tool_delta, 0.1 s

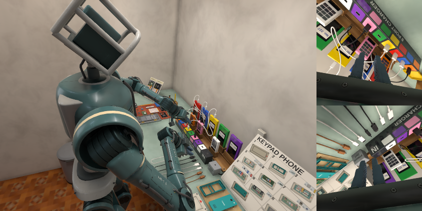R 188 662 656, 67 71 21, 0 -29 96, 14. L 200 621 870, 67 71 23, -62 37 69, 22. Base. Camera 1584, 1 51 86, 100 -3 0

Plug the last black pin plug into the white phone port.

R524516513500500464500 L508487505500501540500
